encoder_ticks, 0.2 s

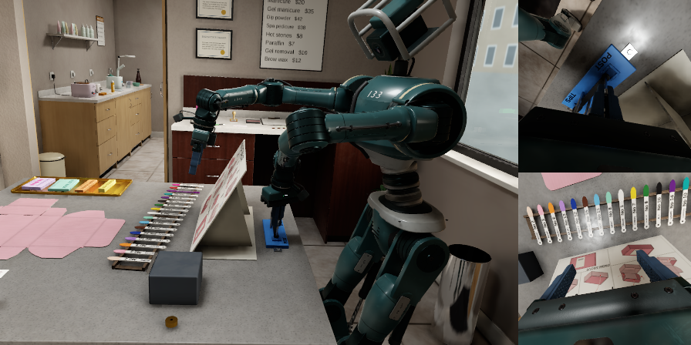R joints 92 19 -95 66 -95 81 -127, 609 -111 217, 19 -2 -98, -9 -100 1, 110. L joints 88 13 -118 106 -105 56 33, 353 -18 64, 4 -14 -99, 91 41 -2, 4. Torso joints 451. Base. Camera 563 1101 547, -12 -95 -28, -99 11 5
3097,2262,969,2796,962,2967,598,110,3049,2194,710,3258,858,2684,2424,4,451,0,0,2048

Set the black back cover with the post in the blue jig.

3096,2260,969,2792,963,2966,596,110,3042,2209,700,3261,846,2674,2417,0,451,0,0,2048
